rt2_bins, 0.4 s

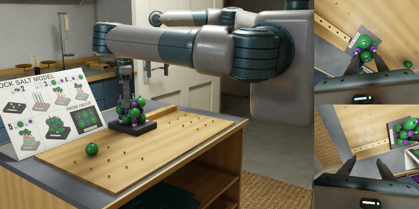R 750 -260 215, 0 0 -100, 42 91 0, 80. L 709 0 135, 0 0 -100, -70 71 0, 51. Base. Camera -219 942 502, 61 -75 -27, -78 -63 -2

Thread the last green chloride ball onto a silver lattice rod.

0 128 128 128 128 128 128 96 128 128 141 128 128 128 132 128 128 128
